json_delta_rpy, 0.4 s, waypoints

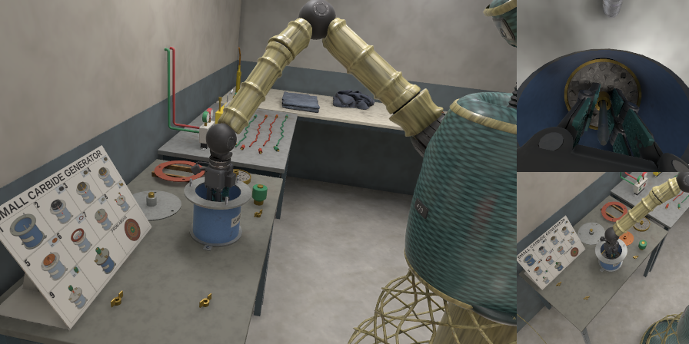R 719 -202 83, 0 0 -100, -45 -89 0, 21. Camera 698 770 660, -9 -91 -41, -99 5 10

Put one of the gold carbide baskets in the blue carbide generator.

{"arm": {"position": {"x": -0.2, "y": 0.5, "z": 0.9}, "rotation": {"roll": 0.0, "pitch": -0.1, "yaw": 0.0}, "grip": 0.33}}
